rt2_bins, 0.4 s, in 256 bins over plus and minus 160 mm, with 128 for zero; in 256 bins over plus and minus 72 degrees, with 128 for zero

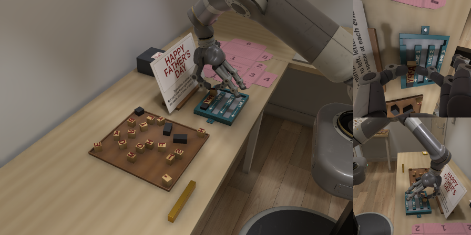R 512 -245 58, -23 3 -97, -96 14 23, 16, tips 0 -22 158, 30 106 171, 0 18 160, -30 106 170. Camera 294 713 697, 28 -73 -63, -93 -36 0

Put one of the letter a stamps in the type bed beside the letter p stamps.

0 128 128 121 128 127 128 253 128 128 128 128 128 128 128 128 128 128 128 128
